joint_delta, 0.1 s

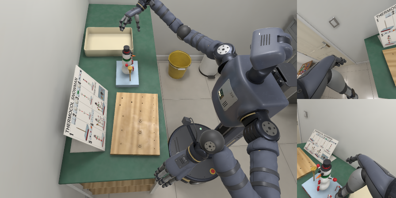R joints 56 60 -2 53 -93 92 151, 561 -560 309, 13 43 -89, 94 23 25, 96, tips 15 -13 123, 24 104 125, 7 106 125, -10 40 66, -21 39 60. L joints 96 69 -65 124 72 -104 70, 462 316 349, 0 0 -100, -92 -38 0, 96, tips 15 12 123, 21 -106 124, 4 -106 125, -13 -107 122, -28 -104 102. Torso joints 691. Base. Camera 619 469 1090, -12 -53 -84, -99 11 7

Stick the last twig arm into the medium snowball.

done
